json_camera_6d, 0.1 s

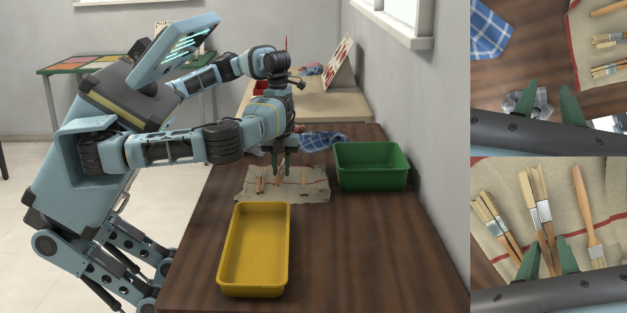R 145 47 1564, 6 93 36, 97 4 -26, 26. L 151 -120 1717, 6 93 36, -60 32 -73, 34. Base. Camera 645, -6 -93 -35
{"right": {"position": [0.145, 0.047, 1.564], "rotation": [0.252, -0.363, 0.897, 0.966, 0.038, -0.256], "gripper": 0.026}, "left": {"position": [0.151, -0.120, 1.717], "rotation": [0.799, 0.171, -0.576, -0.598, 0.322, -0.734], "gripper": 0.034}, "base": [0.000, 0.000, 0.000]}

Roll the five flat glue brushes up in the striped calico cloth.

{"right": {"position": [0.145, 0.044, 1.563], "rotation": [0.244, -0.363, 0.899, 0.969, 0.043, -0.245], "gripper": 0.024}, "left": {"position": [0.151, -0.120, 1.717], "rotation": [0.799, 0.171, -0.576, -0.598, 0.322, -0.734], "gripper": 0.034}, "base": [0.000, 0.000, 0.000]}
